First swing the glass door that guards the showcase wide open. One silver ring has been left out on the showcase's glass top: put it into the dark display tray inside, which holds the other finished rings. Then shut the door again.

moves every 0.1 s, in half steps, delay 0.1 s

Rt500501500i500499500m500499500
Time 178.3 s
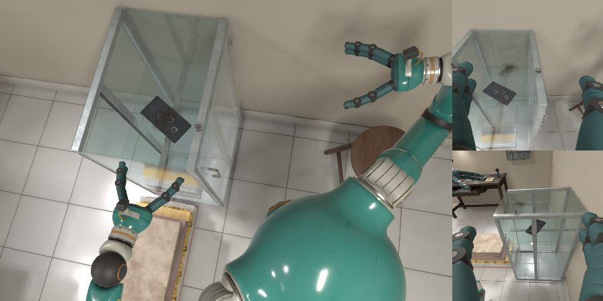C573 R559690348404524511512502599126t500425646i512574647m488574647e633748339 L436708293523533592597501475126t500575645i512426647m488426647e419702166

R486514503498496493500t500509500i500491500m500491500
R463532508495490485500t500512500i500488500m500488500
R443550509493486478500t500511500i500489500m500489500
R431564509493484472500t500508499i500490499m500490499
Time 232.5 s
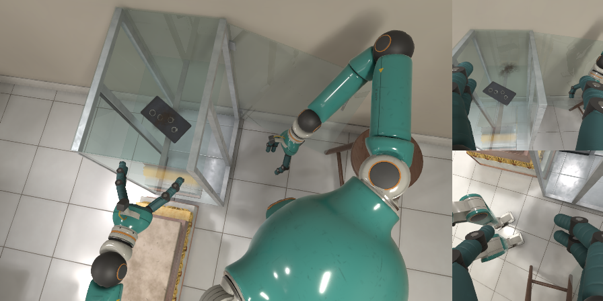C573 R521805329456585472479521596071t500450645i512538647m488540647e592701369 L437708293523533592597501475126t500575645i512426647m488426647e420696165

R597522497501496513500t500509500i500488500m500488500
R597524497501498513500t500511500i500494500m500489500
R596528499501502513500t500512500i500495500m500495500
R597530502503504514500t500512500i500496500m500496500
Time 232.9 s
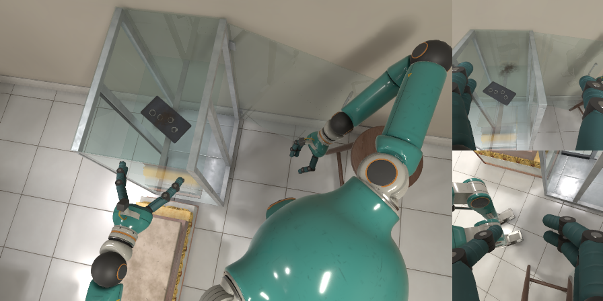C573 R545810328447580472475517595045t500463645i512525647m488525647e618703359 L437708293523533592597501475126t500575645i512426647m488426647e420696165

R594530505505504517500t500512500
R595532507505504517500t500503499i500497499m500495499
R596534510505508515500t500509497i500491497m500491497
R596534512505510515500t500502500i500498500m500498500
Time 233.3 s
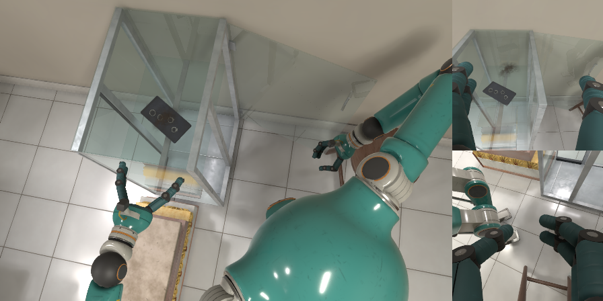C573 R564816328439575475476512596031t500474645i512522646m488522647e629704351 L437708293523533592597501475126t500575645i512426647m488426647e420696165

R594532516505510517500t500510498i500494499m500495499
R592532521506512519500t500499502i500504502m500505502
R592530528506514519500t500499501i500504501m500504501
R591528536506516517500e501552498
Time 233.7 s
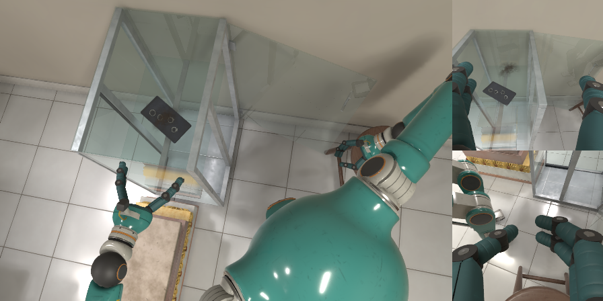C573 R587824333427566485483504598022t500479645i512518646m488519646e634712347 L437708293523533592597501475126t500575645i512426647m488426647e420696165

R588522543508518518500
R583518552508520520500
R575510562508520520500
R567500574508518518500
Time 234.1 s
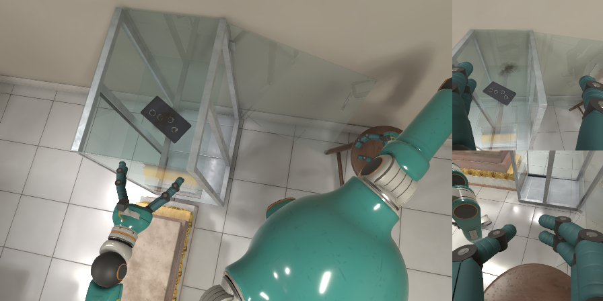C573 R606828343417555498496498600027t500477645i512522646m488522647e634725345 L437708293523533592597501475126t500575645i512426647m488426647e420696165

R553490581505516515500
R540480587504514512500
R524470592503508510500
R507462592
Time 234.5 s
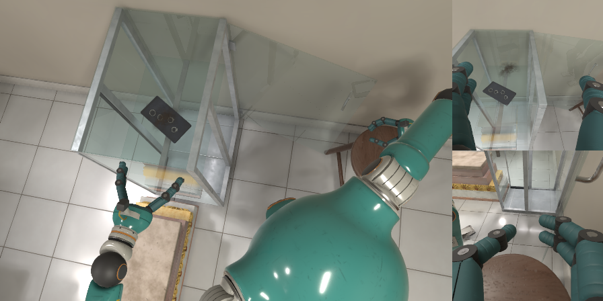C573 R615825359412547508506494600027t500477645i512522647m488522647e634731343 L437708293523533592597501475126t500575645i512426647m488426647e420696165

R490458590498496499500
R477454585495486492500e474470535
R471460568494482487500
R473472545494482487500
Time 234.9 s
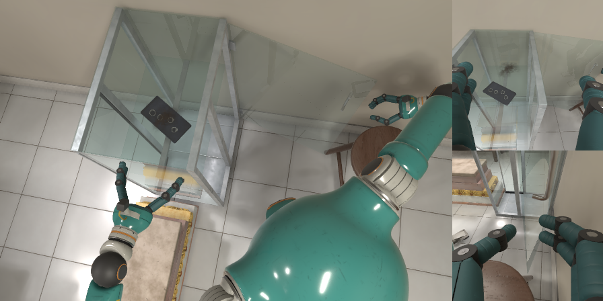C573 R614816378412547503502496600027t500477645i512522647m488522647e631729347 L437708293523533592597501475126t500575645i512426647m488426647e420696165

R483484524495486490500
hold
hold
hold
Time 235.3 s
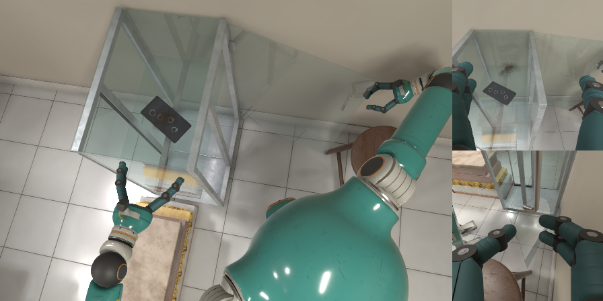C573 R610812384416553494492500600027t500477645i512522647m488522647e628724351 L437708293523533592597501475126t500575645i512426647m488426647e420696165

R500500500
R487500501
R464500506
R444500507
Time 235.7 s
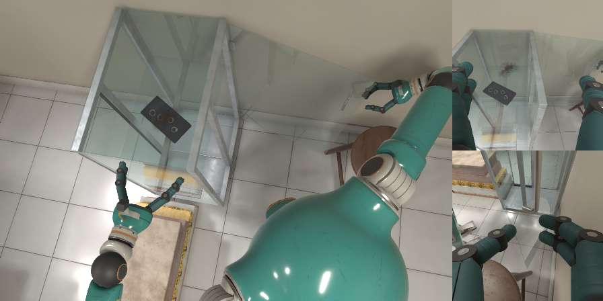C573 R608812384416553494492500600027t500477645i512522647m488522647e627724351 L437708293523533592597501475126t500575645i512426647m488426647e420696165

R433500509
R435500508
R449500507
R466500505497500501500
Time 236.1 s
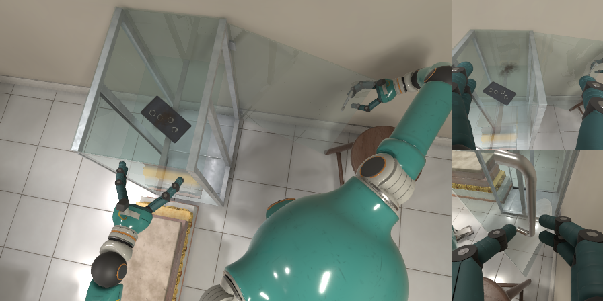C573 R595812386416553494493499600027t500477645i512522647m488522647e626719354 L437708293523533592597501475126t500575645i512426647m488426647e420696165

R484498503
R496500500500500500500
hold
hold
Rt500505500i500495500m500495500
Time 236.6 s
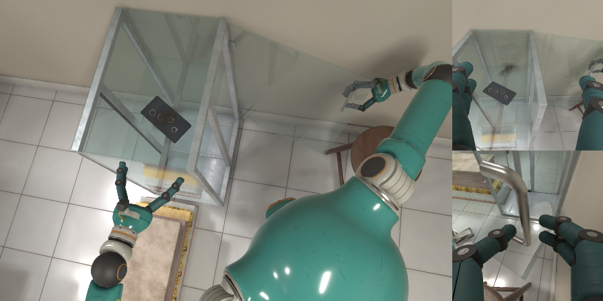C573 R592812387415553494493500600027t500477645i512522647m488522647e625718354 L437708293523533592597501475126t500575645i512426647m488426647e420696165

hold
Rm500495500
Rt500505500i500495500m500495500
Rt500504500i500495500m500495500
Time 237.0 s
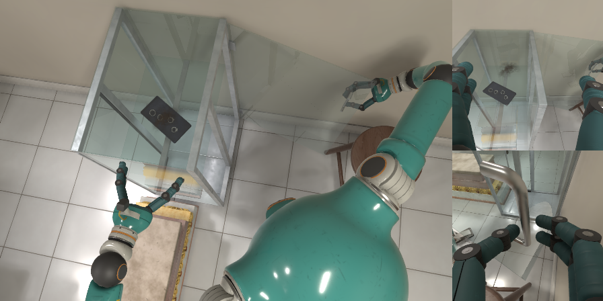C573 R592812387415553494493500600017t500482645i512517647m488517647e625718354 L437708293523533592597501475126t500575645i512426647m488426647e420696165

Rt500504500i500495500m500495500
Rt500505500i500495500m500495500
Rt500499500i500495500m500495500
Rt500499500i500495500m500495500
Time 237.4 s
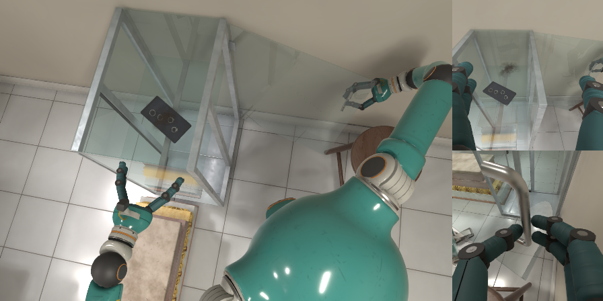C573 R592812387415553494493500600008t500486646i512512647m488512647e625718354 L437708293523533592597501475126t500575645i512426647m488426647e420696165

Ri500495500m500499500
Ri500495500
Rt500505498i500497498m500496498
Rt500514494i500492495m500489495
Rt500517493i500489494m500486494
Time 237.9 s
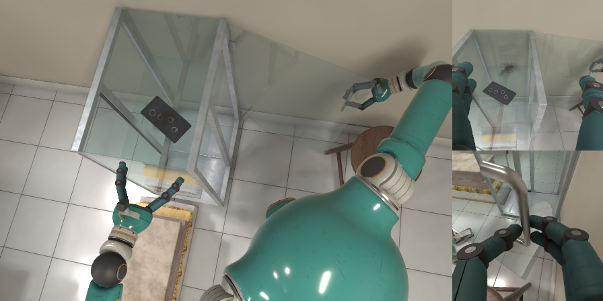C573 R592812387415553494493500600007t500485645i512507647m488510647e625718354 L437708293523533592597501475126t500575645i512426647m488426647e420696165

R498500495500498500500
R495498485500496500500
R486498469500494500500
R479498454500490500500
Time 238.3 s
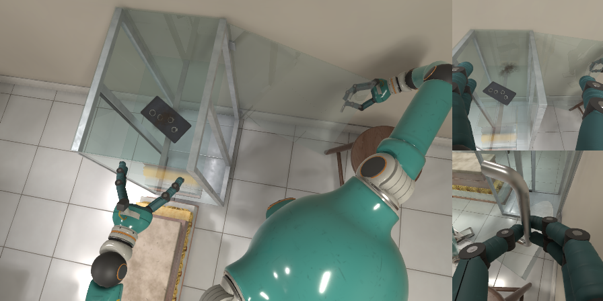C573 R591812385416553492491500600003t500488645i512507646m488509646e625717354 L437708293523533592597501475126t500575645i512426647m488426647e420696165

R468498437500486500500t500515493i500488495m500486494
R456498424500484500500
R446498414499482502500
R441496412499482502500t500514493i500490495m500488495e500480500
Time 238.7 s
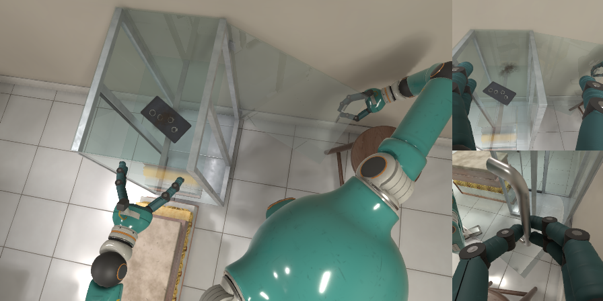C573 R582813370417554484481500598002t500487645i512506646m488508646e627711353 L437708293523533592597501475126t500575645i512426647m488426647e420696165

R438496415500484500500t500517491i500488494m500487494e494482504
R432496417500486500500t500519490i500486493m500485494e494490504
R429496421497486501500t500521489i500485492m500484493e497498503
R426496424497486501500e491504507
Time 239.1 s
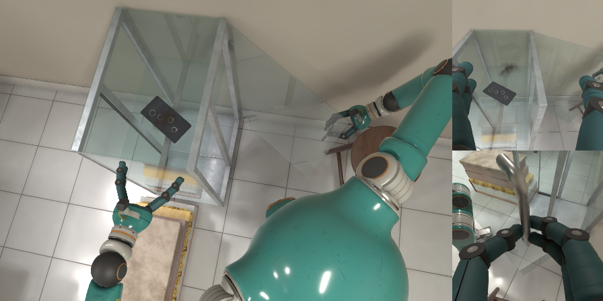C573 R570813354419554476471499596002t500487645i512506646m488507645e626709353 L437708294523533592597501475126t500575645i512426647m488426647e420696165

R424494429499488502500
R419494432499490502500i500484492
R414494432497492501500
R410494437497494501500
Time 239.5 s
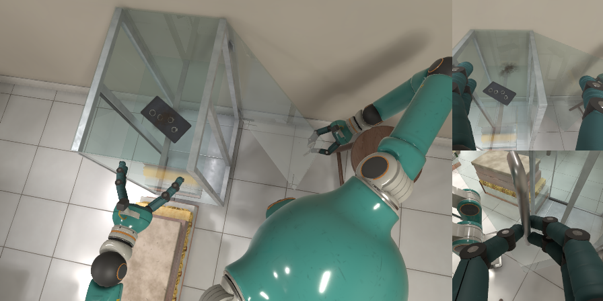C573 R550813338422554469463500593002t500488645i512508646m488506645e622712356 L437708294523533592597501475126t500575645i512426647m488426647e420696165

R409494441499494502500i500482490
R407494446
R404494449
R401492455497498501500t500518490i500480490
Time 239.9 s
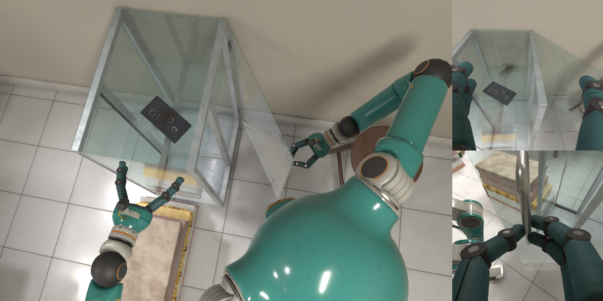C573 R533813328423554467460499592002t500489644i512509647m488507646e618719359 L437708294523533592597501475126t500575645i512426647m488426647e420696165

R398492458
R397492462499500504500
R395492468499504504500i500478489
R395492474497506501500
